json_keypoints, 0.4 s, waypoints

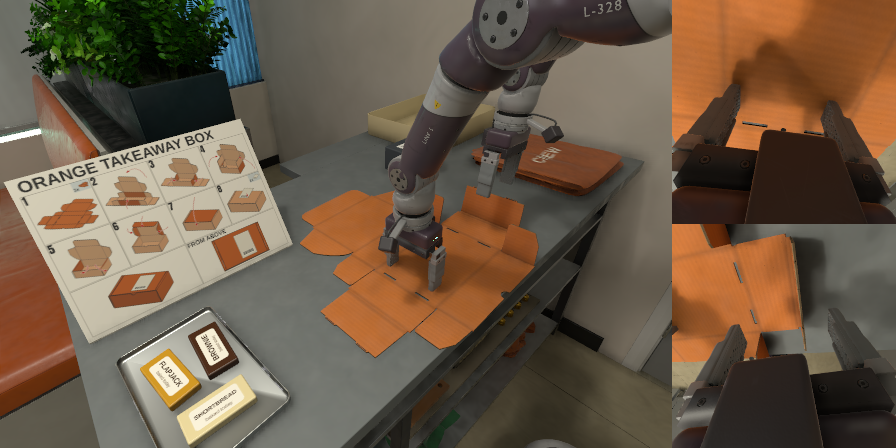R 473 -181 110, 0 10 -99, 0 -99 -10, 94. L 492 77 16, 0 -8 -100, -100 1 0, 93. Base. Camera 174 531 498, 64 -53 -56, -67 -74 -7
{"right": {"points": [473.1, -192.7, 229.8, 473.5, -124.0, 116.2, 473.1, -237.0, 104.7]}, "left": {"points": [492.5, 86.8, 135.3, 435.9, 77.7, 15.7, 549.1, 76.8, 15.7]}, "base": [0.0, 0.0, 0.000]}

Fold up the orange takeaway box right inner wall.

{"right": {"points": [475.8, -182.4, 156.1, 475.4, -114.0, 42.2, 475.0, -227.5, 31.2]}, "left": {"points": [491.2, 87.1, 123.3, 433.4, 76.2, 4.2, 547.4, 75.9, 3.4]}}
